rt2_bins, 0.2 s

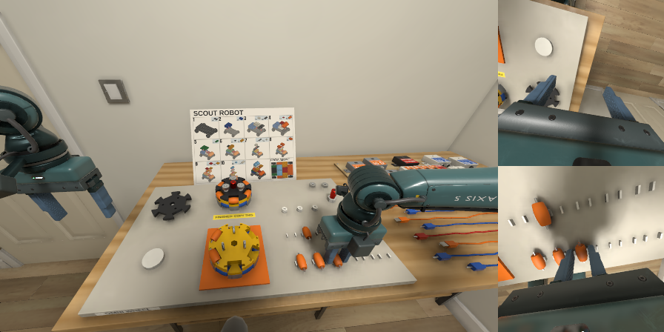R 321 -226 37, 0 0 -100, 2 -100 0, 27. L 386 323 158, 0 0 -100, 0 100 0, 90. Base. Head -4 32. Camera 119 -6 425, 84 -6 -53, -7 -100 0

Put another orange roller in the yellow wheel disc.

0 128 128 133 128 128 128 233 128 128 128 128 128 128 47 128 128 128 128 128
